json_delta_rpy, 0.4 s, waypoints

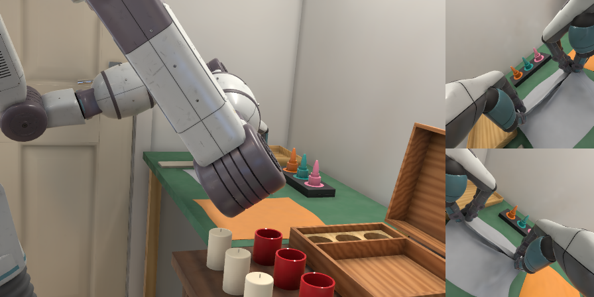R 593 -144 869, 4 -2 -100, 93 -36 5, 0, tips 20 45 155, 30 62 155, 6 62 154. L 684 12 869, 4 -3 -100, -75 66 -5, 0, tips 22 -39 152, 29 -57 153, 6 -56 152. Base. Camera -432 -942 1198, 74 64 -22, 66 -74 8

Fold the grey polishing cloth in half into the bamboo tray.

{"right": {"position": {"x": 0.3, "y": 0.4, "z": 63.2}, "rotation": {"roll": -0.7, "pitch": -2.3, "yaw": 0.0}, "thumb": {"thumb_x": 2.7, "thumb_y": 17.9, "thumb_z": -5.4}, "index": {"index_x": -0.8, "index_y": -10.0, "index_z": -4.0}, "middle": {"middle_x": 0.3, "middle_y": -3.2, "middle_z": -1.3}}, "left": {"position": {"x": -0.5, "y": -0.1, "z": 63.6}, "rotation": {"roll": -1.3, "pitch": -1.6, "yaw": 0.0}, "thumb": {"thumb_x": 1.2, "thumb_y": -6.7, "thumb_z": -1.7}, "index": {"index_x": 0.7, "index_y": 3.1, "index_z": -1.3}, "middle": {"middle_x": 0.0, "middle_y": -0.3, "middle_z": 0.1}}, "base": {"forward": -0.1, "left": 0.0, "turn_left": 0.0}}
